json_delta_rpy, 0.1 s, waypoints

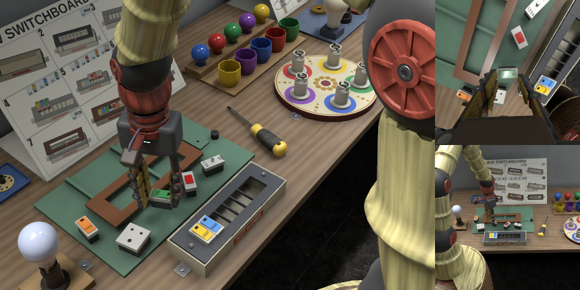R 516 -103 864, 1 0 -100, -85 -53 -1, 43. Camera 27 243 1533, 51 -52 -68, -72 -69 -1

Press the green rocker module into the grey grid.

{"arm": {"position": {"x": -15.2, "y": -9.1, "z": 21.8}, "rotation": {"roll": -0.2, "pitch": 0.3, "yaw": 22.9}, "grip": 0.26}}
